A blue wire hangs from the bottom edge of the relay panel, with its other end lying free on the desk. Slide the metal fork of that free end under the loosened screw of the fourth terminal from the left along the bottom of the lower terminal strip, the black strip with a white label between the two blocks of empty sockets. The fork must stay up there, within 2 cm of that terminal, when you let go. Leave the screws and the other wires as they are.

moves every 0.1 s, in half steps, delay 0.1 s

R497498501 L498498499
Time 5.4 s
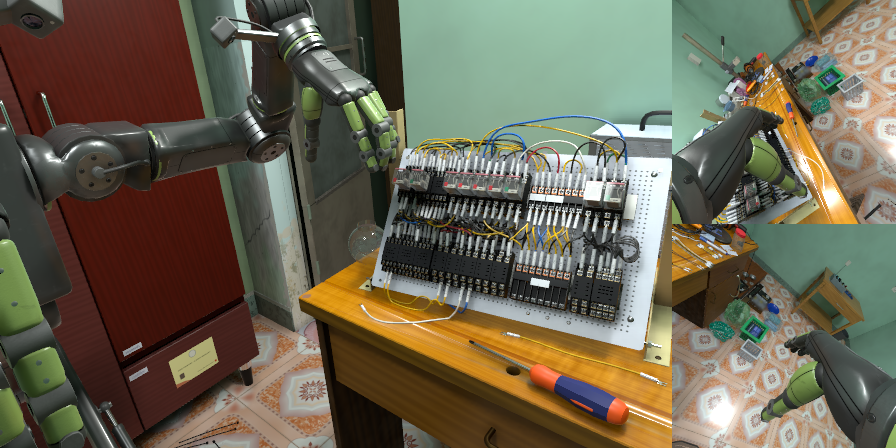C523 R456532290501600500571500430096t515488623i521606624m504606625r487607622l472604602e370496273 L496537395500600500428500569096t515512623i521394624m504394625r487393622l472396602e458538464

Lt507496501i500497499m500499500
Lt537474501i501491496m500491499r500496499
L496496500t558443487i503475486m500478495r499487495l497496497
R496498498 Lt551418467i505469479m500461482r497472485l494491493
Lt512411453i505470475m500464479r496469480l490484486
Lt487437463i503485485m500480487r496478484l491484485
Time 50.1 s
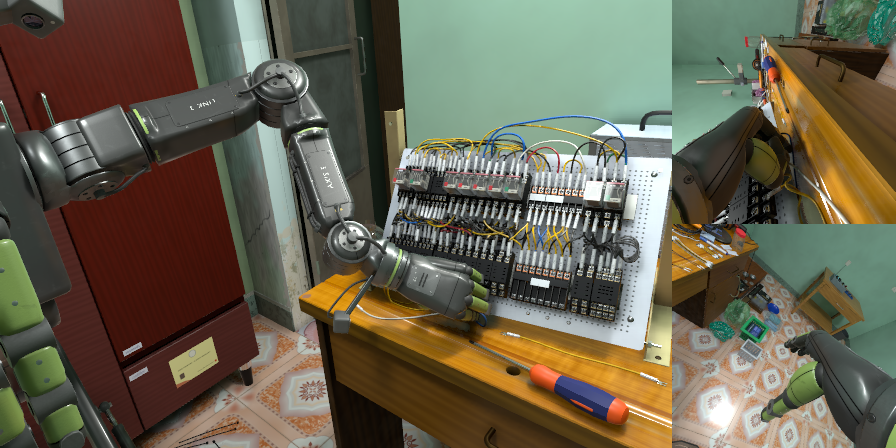C523 R456532290501600500571500430096t515488623i521606624m504606625r487607622l472604602e370495273 L540603394564565541439511578000t521456580i517454624m506457575r490460566l478461559e472519443

hold
Li499495501
hold
L498498499500502500500
L497498497500504500500i499494502
L497498492499506502500
L496498489499508502500
L499498488499510502500
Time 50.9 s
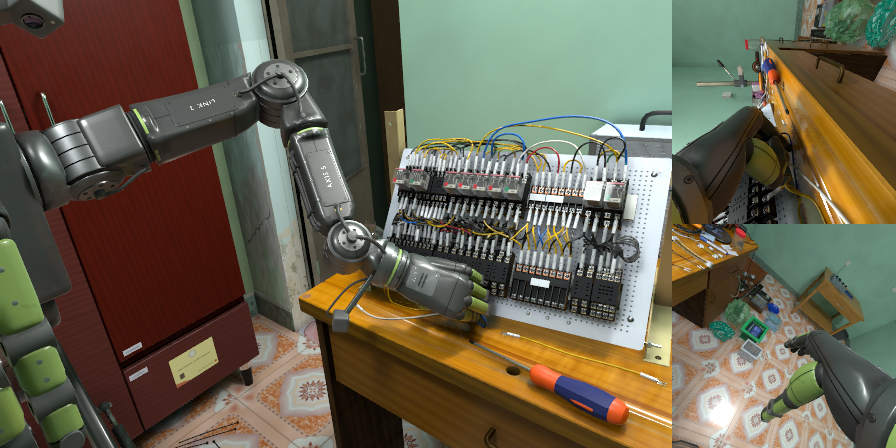C523 R456532290501600500571500430096t515488623i521606624m504606625r487607622l472604602e370495273 L540603393565566539441510580000t521456580i517450625m506457575r490460566l478461559e472519444

L497498488499512502500i499498500
L497498488499510502500i500499500
L497498488497510501500i499498500
L495498487497510501500i500501500
L495498487499510502500
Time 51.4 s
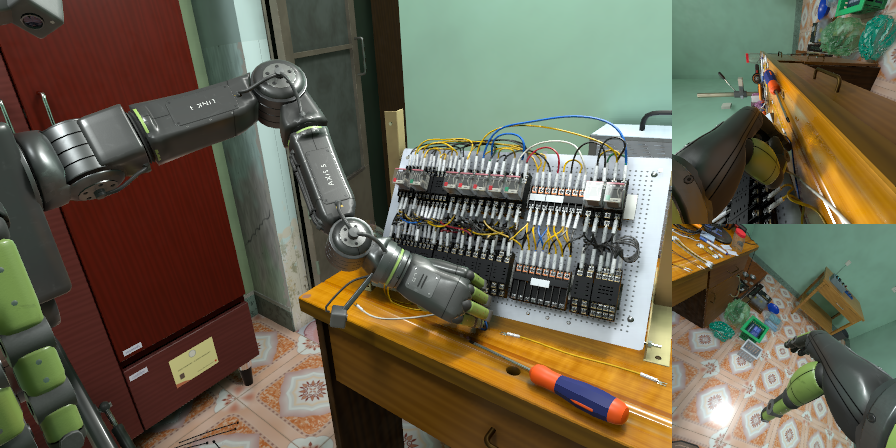C523 R456532290501600500571500430096t515488623i521606624m504606625r487607622l472604602e370495273 L540603390567567532449510585000t521456580i517450625m506457575r490460566l478461559e471520445

L495498487499510502500i499500500
L494496489499510502500i499500500
L494498489498510504500i499500500
L494498489498510504500
L492498488499510502500
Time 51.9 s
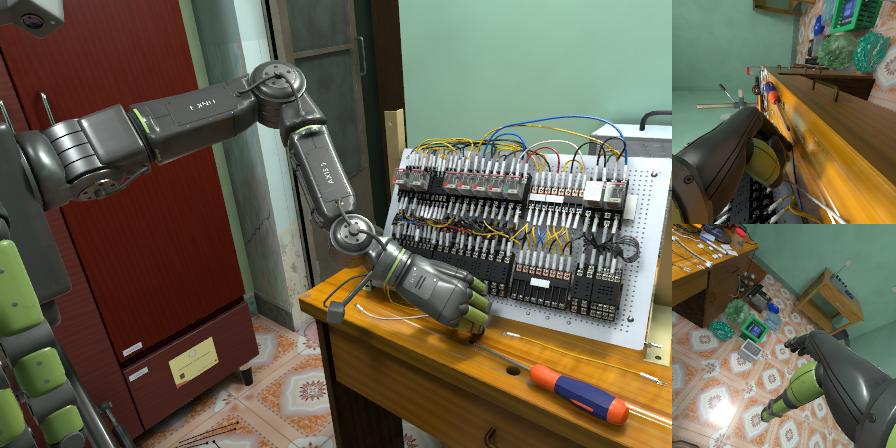C523 R456532290501600500571500430096t515488623i521606624m504606625r487607622l472604602e370495273 L539603386568569525457510590000t521456580i517452625m506457575r490460566l478461559e471520446

L492498488499510502500i500499500
L492498488497510501500
L492496492497508501500
L495496496
L496498498i499497501
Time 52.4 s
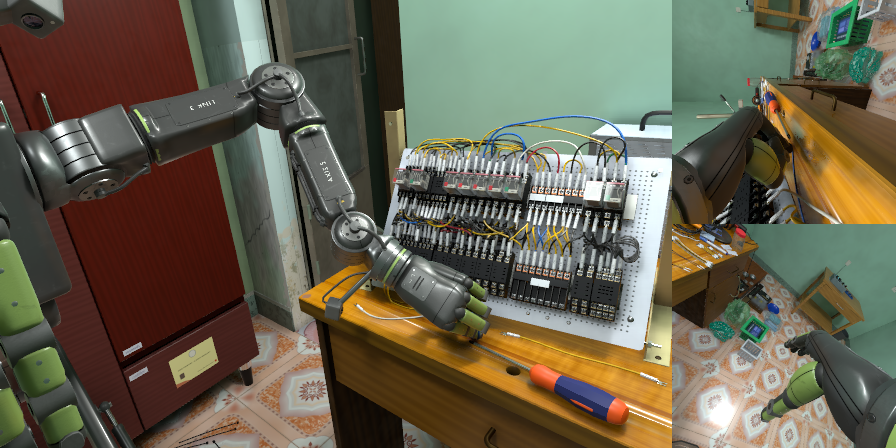C523 R456532290501600500571500430096t515488623i521606624m504606625r487607622l472604602e370495273 L538603383569570519464511593000t521456580i518454624m506457575r490460566l478461559e470520448

hold
Li499496501
Li499496501
L494494499500498500500
L489488504500492500500i499495502
L484482511499484502500
L485478515498478505500i499495501
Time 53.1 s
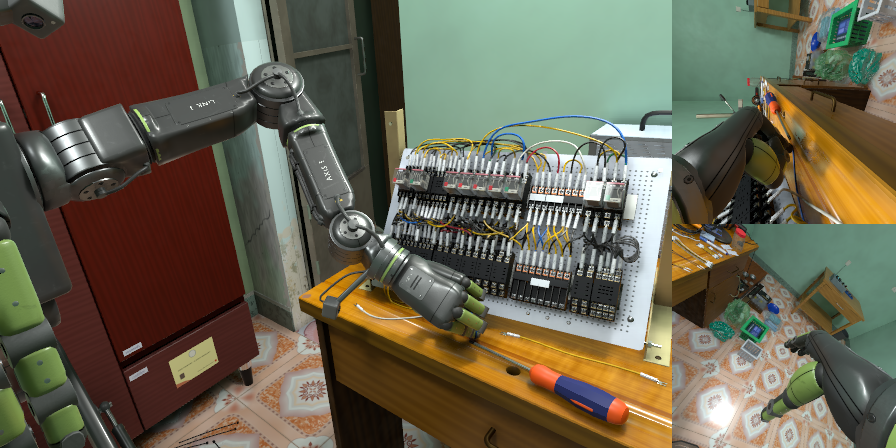C523 R456533290501600500571500430096t515488623i521606624m504606625r487607622l472604602e370495273 L537602384568570521460511591000t521456580i517452625m506457575r490460566l478461559e469519448

L489482519498474505500i500499500
L495490522498474504500i500502500
L497494521499478502500
L500496515500484500500i500503499
L499496508500490500500
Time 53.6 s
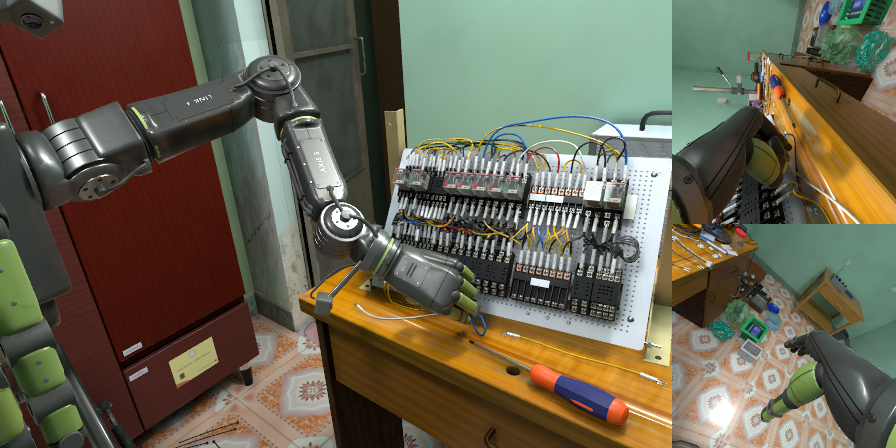C523 R456532290501600500571500430096t515488623i521606624m504606625r487607622l472604602e370495273 L535599390559573534441511580000t521456580i517452625m506457575r490460566l478461559e469517448

Li500499500
hold
Li500498501
Li500498501
hold
hold
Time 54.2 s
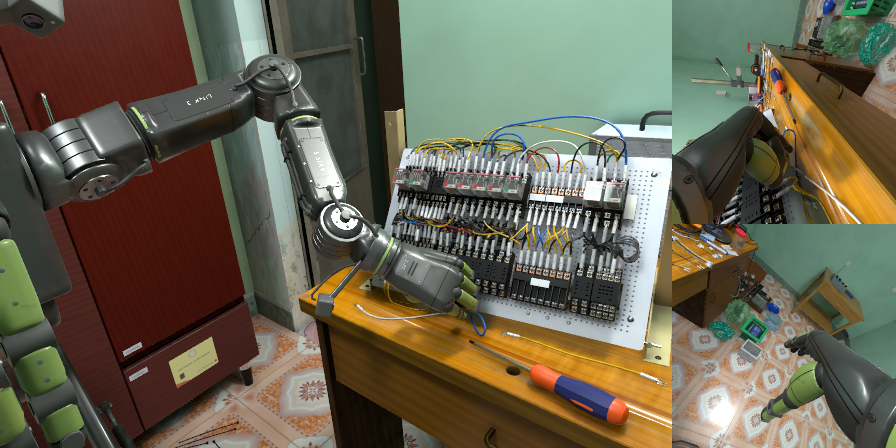C523 R456532290501600500571500430096t515488623i521606624m504606625r487607622l472604602e370495273 L535599390558573535439511578000t521456580i518453624m506457575r490460566l478461559e469517448

L500500504503498497500
L507506510509498491500
L512510512510498487500
L516510514509498489500
L515504511506500492500
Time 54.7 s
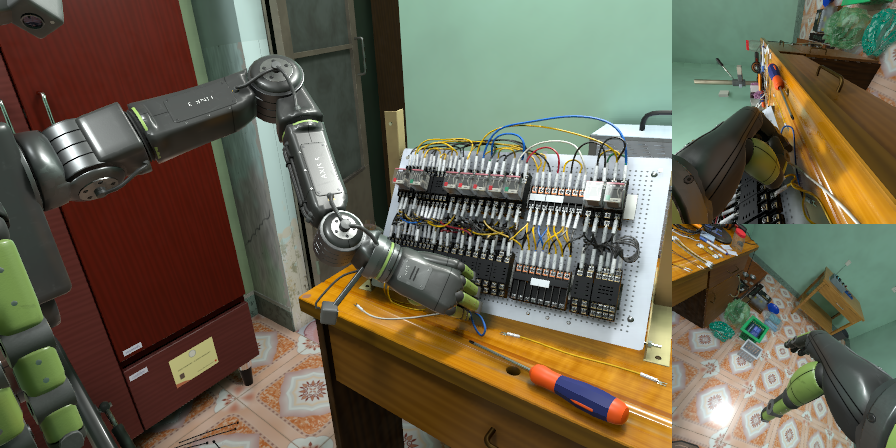C523 R456532290501600500571500430096t515488623i521606624m504606625r487607622l472604602e370495273 L537601393562567540438510578000t521456580i518453624m506457575r490460566l478461559e472518444

L513500510
L506496505
L501496503
Li499499500
hold
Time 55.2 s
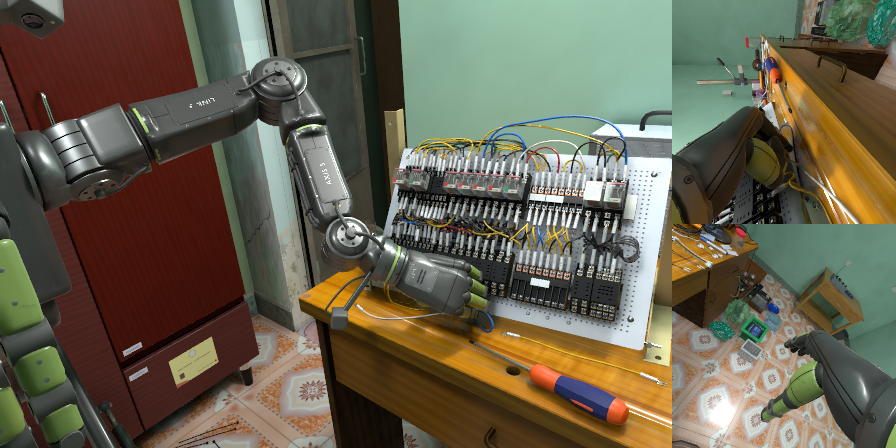C523 R456532290501600500571500430096t515488623i521606624m504606625r487607622l472604602e370495273 L540601394564565541439510578000t521456580i518453624m506457575r490460566l478461559e472518444

hold
Li499498501
hold
L498500499
L500502500i499498501
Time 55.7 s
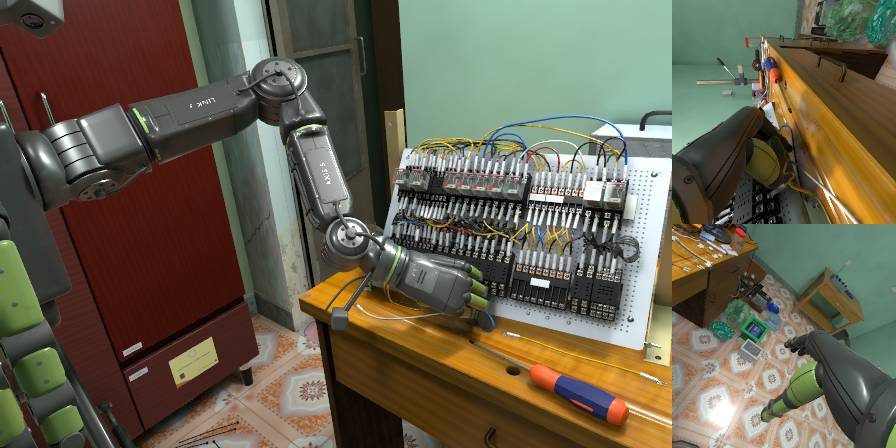C523 R456532290501600500571500430096t515488623i521606624m504606625r487607622l472604602e370495273 L540602394564565541439510578000t521456580i517452624m506457575r490460566l478461559e472518444

L500504500
L498504499
L498506499
L498506499
L496496500
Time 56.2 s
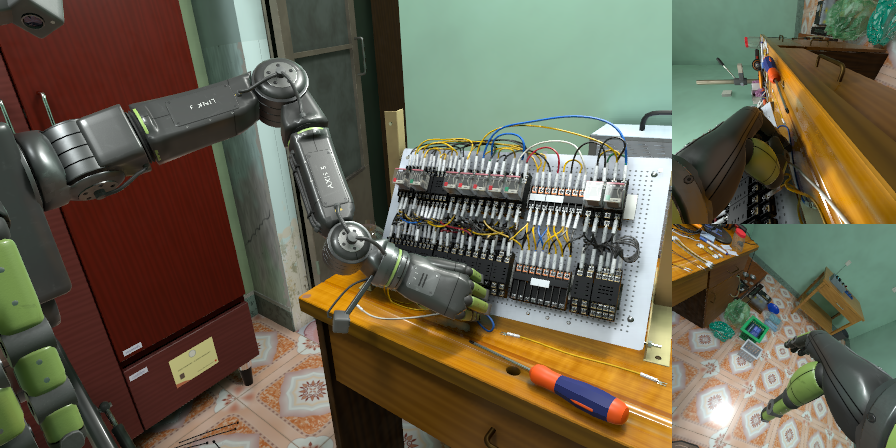C523 R456532290501600500571500430096t515488623i521606624m504606625r487607622l472604602e370495273 L540603394564565541439511578000t521456580i517453624m506457575r490460566l478461559e473519442

hold
hold
hold
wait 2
L498498499
L497498497500504500500
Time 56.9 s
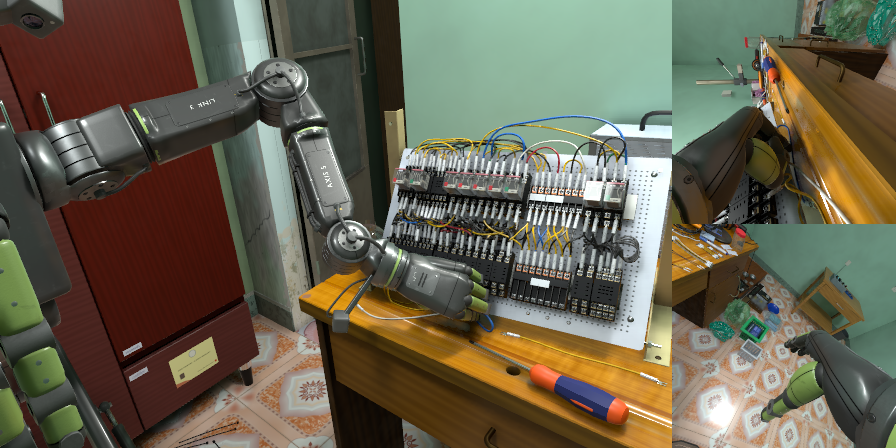C523 R456532290501600500571500430096t515488623i521606624m504606625r487607622l472604602e370495273 L540603394564565541439510578000t521456580i517452624m506457575r490460566l478461559e472519443

L494498495500506500500
L490498493499508502500
L491498491497510501500
L491498491497512501500
L488498492498512504500
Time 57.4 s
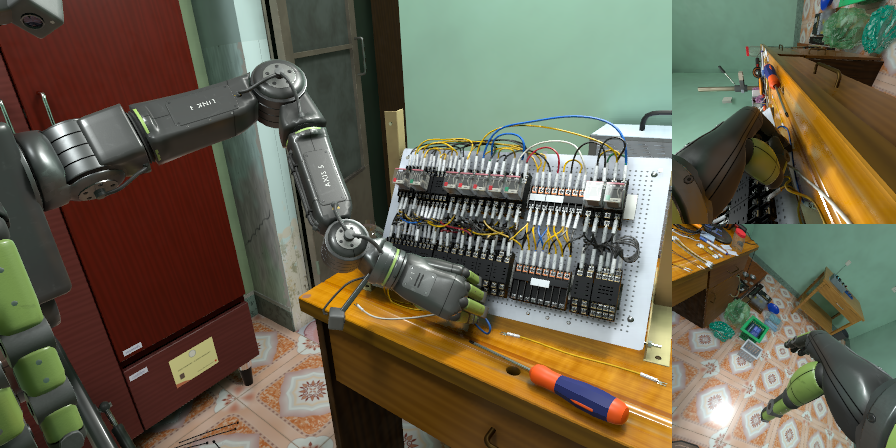C523 R456532290501600500571500430096t515488623i521606624m504606625r487607622l472604602e370495273 L539603392566566535445511583000t521456580i517452624m506457575r490460566l478461559e471519446

L488498492498512504500i499498501
L488498492499510502500
L487498494499510502500
L487498494498512504500
L487498494498512504500
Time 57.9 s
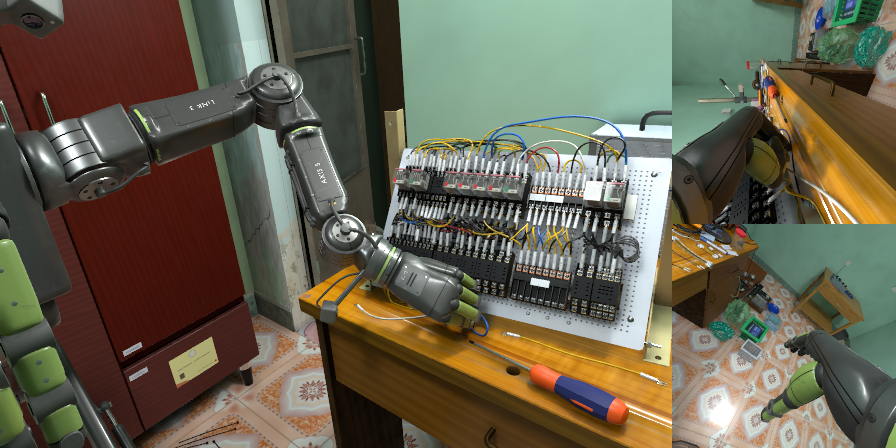C523 R456532290501600500571500430096t515488623i521606624m504606625r487607622l472604602e370495273 L536603390568568528454510588000t521456580i517450625m506457575r490460566l478461559e468521450

L487498494499512502500
L488498492497512501500
L487498494499510502500i500501500
L489498495499508502500
hold
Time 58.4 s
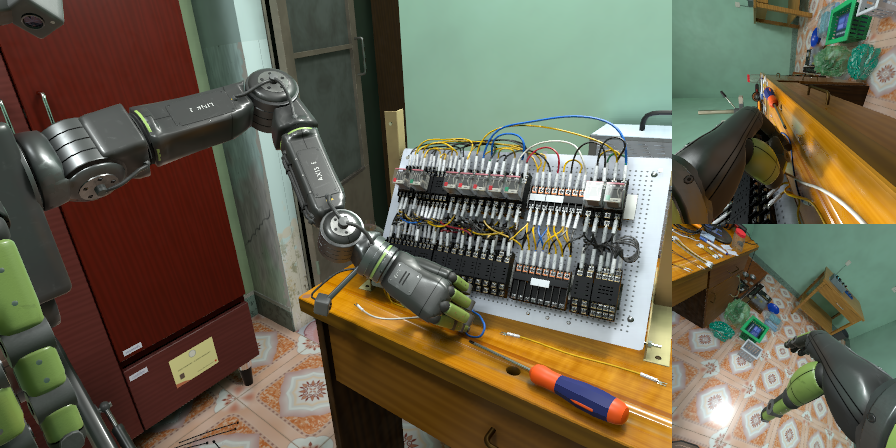C523 R456532290501600500571500430096t515488623i521606624m504606625r487607622l472604602e370495273 L534603388569569521462510592000t521456580i517450625m506457575r490460566l478461559e466523454

Li500502499
hold
hold
Li500499500
L497496503500496500500i500499500
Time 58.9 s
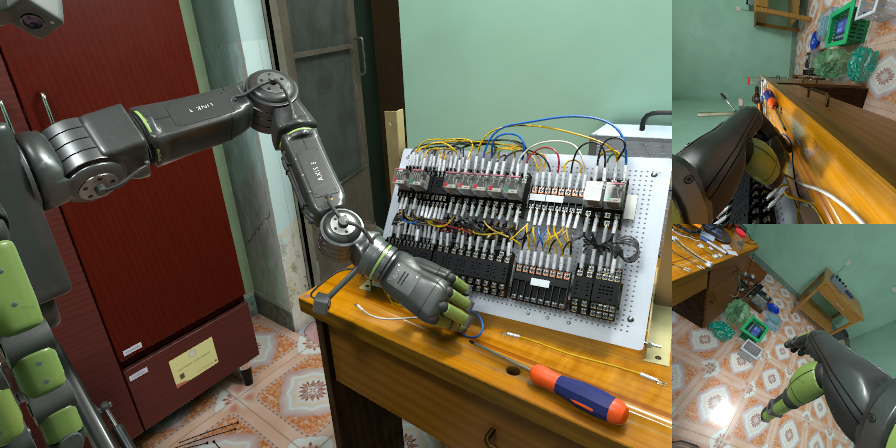C523 R456532290501600500571500430096t515488623i521606624m504606625r487607622l472604602e370495273 L534603388569570520462510592000t521456580i517454624m506457575r490460566l478461559e466523454

L499490506500488500500
L504486511501480498500
L506490516501474498500i500499500
L509494519503474497500i500499500
L511496520504474495500
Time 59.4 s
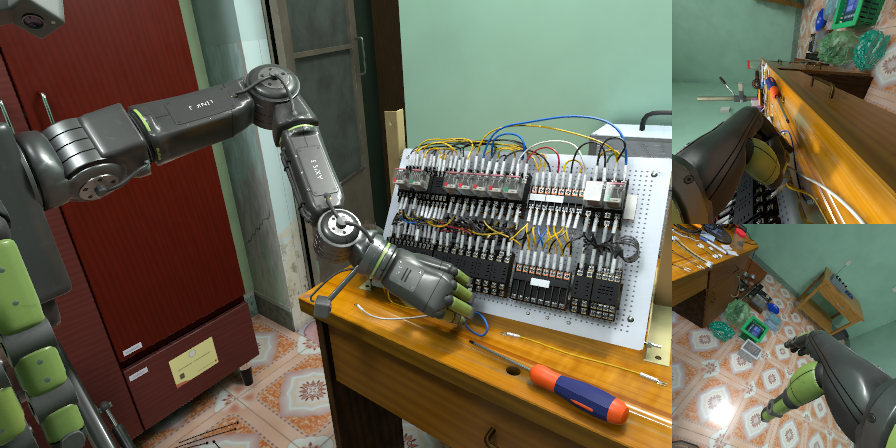C523 R456532290501600500571500430096t515488623i521606624m504606625r487607622l472604602e370495273 L535602392565569533446510584000t521456580i518455623m506457575r490460566l478461559e468520450

L510498517504476495500i500499500
L507500514502480495500
L505498509502488496500
Li500499500
hold
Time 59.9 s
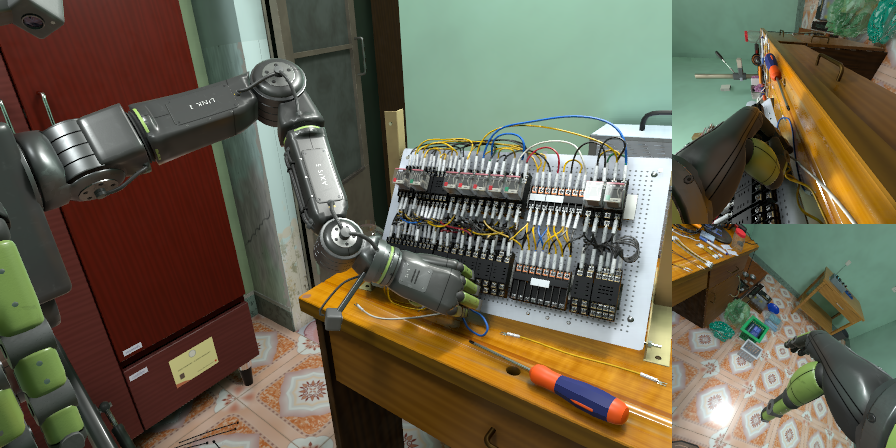C523 R456532290501600500571500430096t515488623i521606624m504606625r487607622l472604602e370495273 L537602396561566544435510575000t521457580i518456623m506457575r490460566l478461559e471519445

hold
L498498499
L500500500
L503502499
L501502498
L498504499
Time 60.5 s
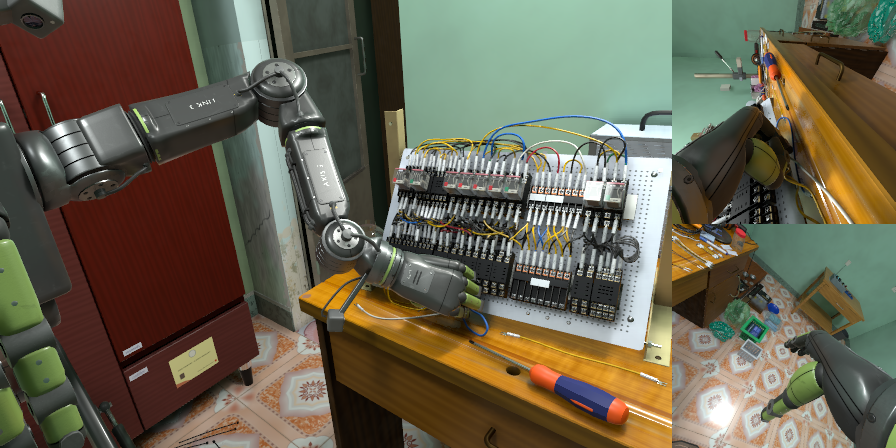C523 R456532290501600500571500430096t515488623i521606624m504606625r487607622l472604602e370495273 L538603396561566544435510575000t521457580i518456623m506457575r490460566l478461559e472519444

L497506501
L497496501
Li499498501
Li499498501
Li499497501
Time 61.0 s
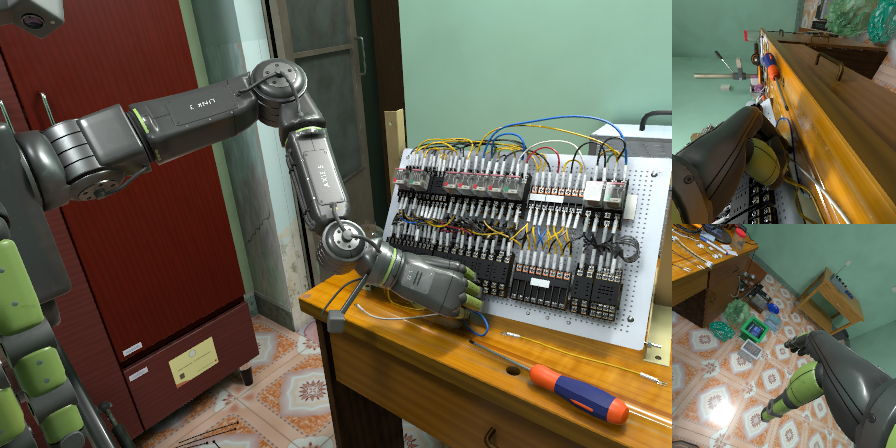C523 R457533290500600500571500430096t515488623i521606624m504606625r487607622l472604602e370495273 L538603396561566544435510575000t521457580i518455624m506457575r490460566l478461559e472519444

Li499495501
Li499495502
Li499497501
L496498498i500503499
L495498496500504500500i500503499
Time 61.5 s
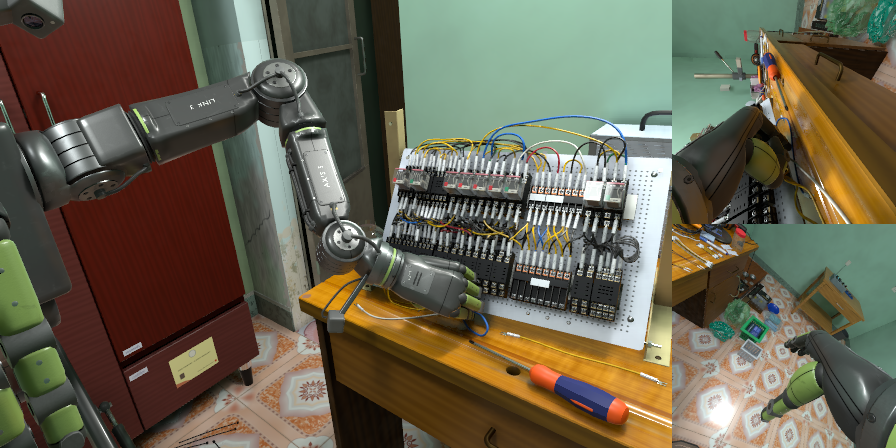C523 R456532290501600500571500430096t515488623i521606624m504606625r487607622l472604602e370495273 L538603396561566544435510575000t521456580i517450625m506457575r490460566l478461559e472519444

L492498492499510502500i500502500
L491500491499514502500i500499500
L491500491497514501500i500501500
L491498491497514501500
L491498490499514502500i500499500
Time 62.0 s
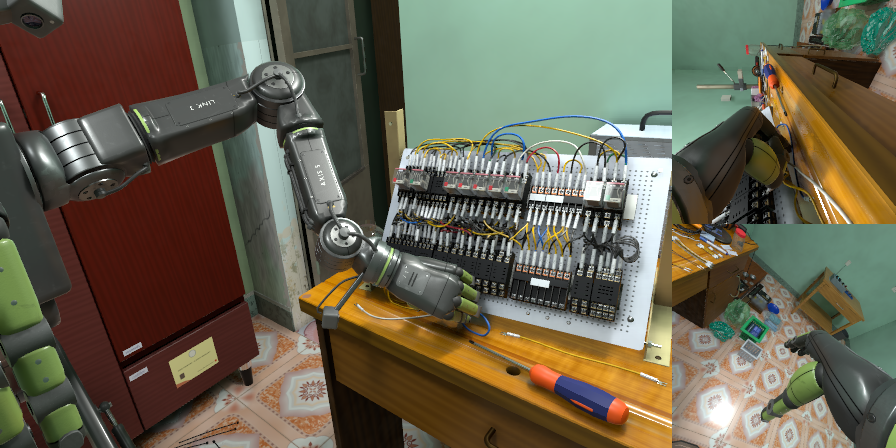C523 R456532290501600500571500430096t515488623i521606624m504606625r487607622l472604602e370495273 L536603393565567535444511582000t521456580i517453624m506457575r490460566l478461559e470520448

L493500490498514504500
L491500490498516504500
L491500491499516502500i499497501
L491500490499516502500i499496502
L491498490498514504500
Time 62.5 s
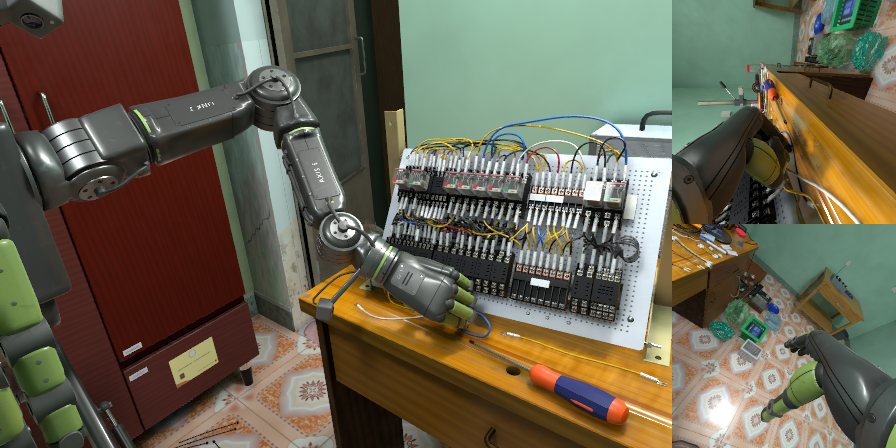C523 R456532290501600500571500430096t515488623i521606624m504606625r487607622l472604602e370495273 L535603390568569526456510589000t521456580i517452624m506457575r490460566l478461559e467522452

L492498492498512504500i500498501
L496498494499510502500i500501500
L497498497
hold
hold
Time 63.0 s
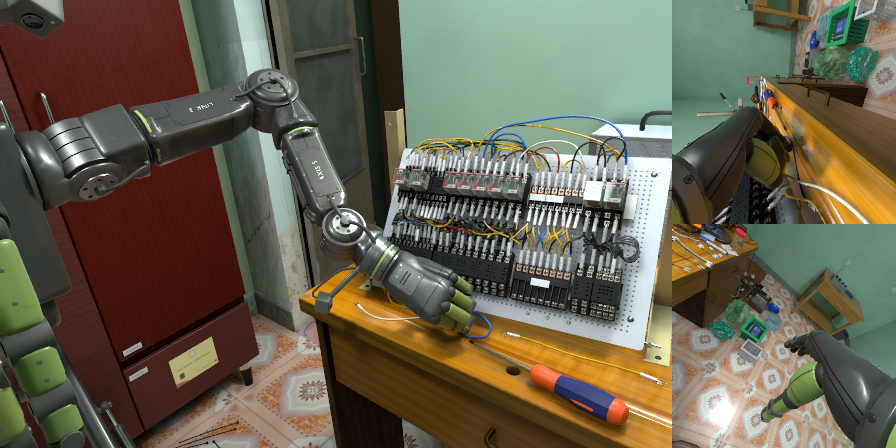C523 R456532290501600500571500430096t515488623i521606624m504606625r487607622l472604602e370495273 L534603388569570520462510592000t521456580i517452625m506457575r490460566l478461559e466523454

L489498500
L482498501500498500500i500501500
L481498503500496500500
L481498503500494500500
L481496503500492500500
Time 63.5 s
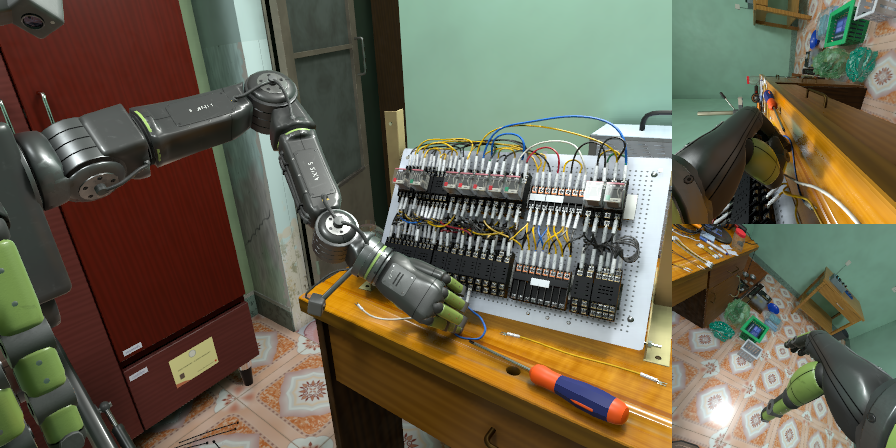C523 R456532290501600500571500430096t515488623i521606624m504606625r487607622l472604602e370495273 L531603388568570522460510591000t521456580i517453624m506457575r490460566l478461559e465523455

L481496503500492500500
L490490507500486500500
L501486512500478500500i500499500
L511488516501474498500
L516496518501472498500
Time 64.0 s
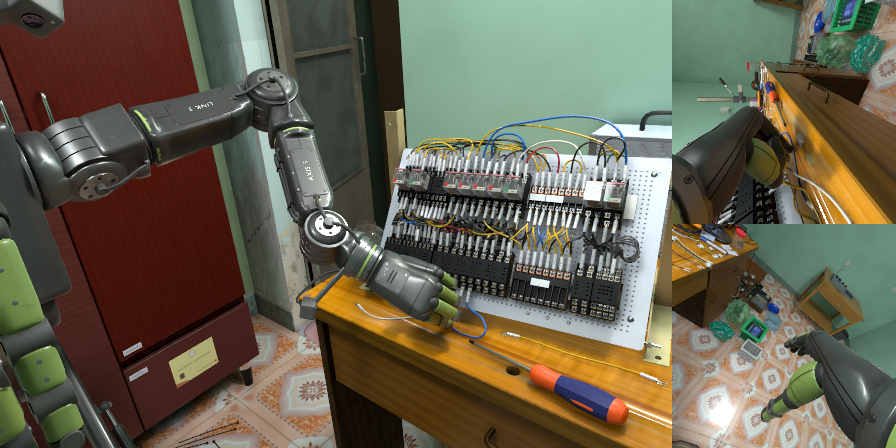C523 R456532290501600500571500430096t515488623i521606624m504606625r487607622l472604602e370495273 L530601391564570533446510584000t521456580i518454624m506457575r490460566l478461559e467521453

L514498517500476500500
L510498513500482500500i500498501
L504496506500490500500
hold
hold
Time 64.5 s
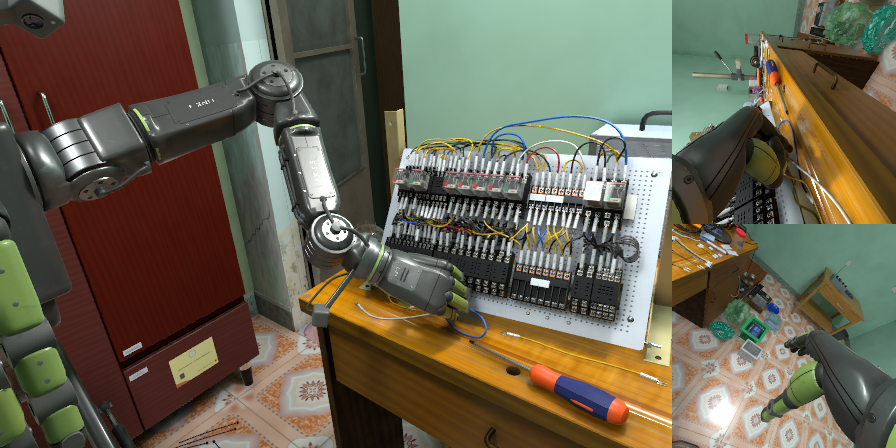C523 R456532290501600500571500430096t515488623i521606624m504606625r487607622l472604602e370495273 L532602394558570541435510575000t521456580i518453624m506457575r490460566l478461559e470519448

hold
L495498502
L493498506
L490498507
L490496509
L490498507
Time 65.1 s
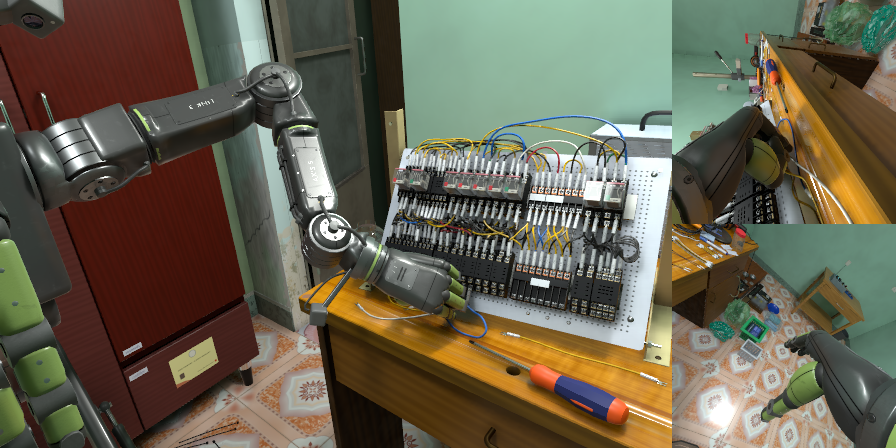C523 R456532290501600500571500430096t515488623i521606624m504606625r487607622l472604602e370495273 L531602396558570541435510575000t521456580i518453624m506457575r490460566l478461559e468520451

L494502504
L497506503
L497506501
L498506499i499499500
L497496501
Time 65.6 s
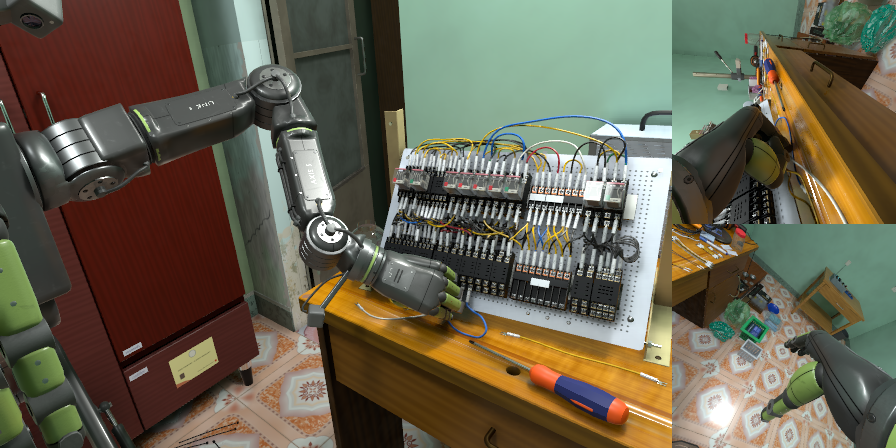C523 R456532290501600500571500430096t515488623i521606624m504606625r487607622l472604602e370495273 L530603396559570541435511575000t521456580i518454624m506457575r490460566l478461559e469521450

hold
Li499497501
hold
hold
hold
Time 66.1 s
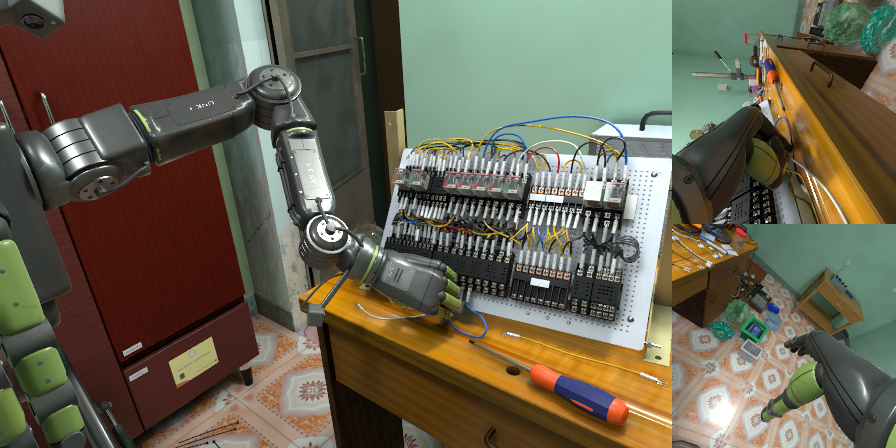C523 R456532290501600500571500430096t515488623i521606624m504606625r487607622l472604602e370495273 L530603396558570541435510575000t521456580i517452625m506457575r490460566l478461559e468521451

L498498499
L499498497500502500500
L501498494500506500500
L500498491500510500500
L499498488498512499500
L499500488497512501500
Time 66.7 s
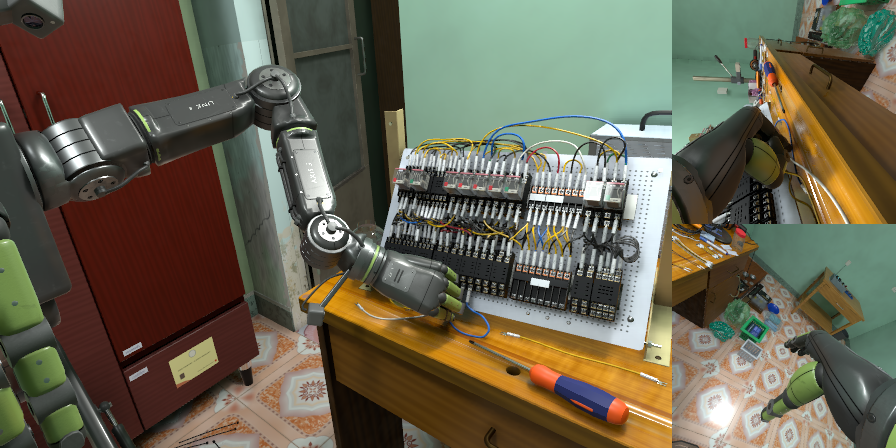C523 R456532290501600500571500430096t515488623i521606624m504606625r487607622l472604602e370495273 L531603395560570538439510579000t521456580i517452625m506457575r490460566l478461559e468522452

L499500488499512502500
L499498488499512502500
L499498488499512502500
L497498488499512502500
L496500489499512502500
